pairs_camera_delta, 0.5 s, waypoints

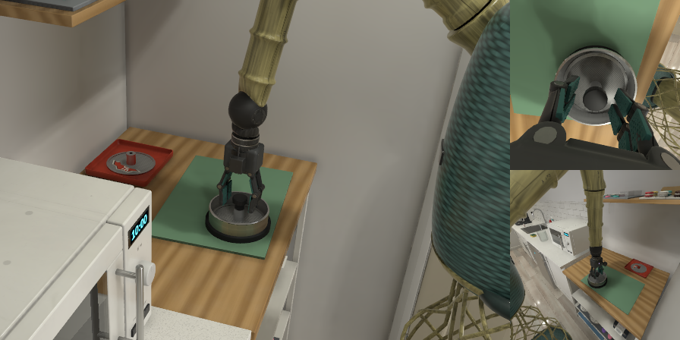R -36 69 1476, -9 87 48, 93 24 -27, 61. Base. Camera 860, 8 -87 -48

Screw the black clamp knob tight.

position x=+0 y=+0 z=+0 rotation rx=+5.7 ry=-54.9 rz=-30.2 | base forward=+0 left=+0 turn_left=+0.0
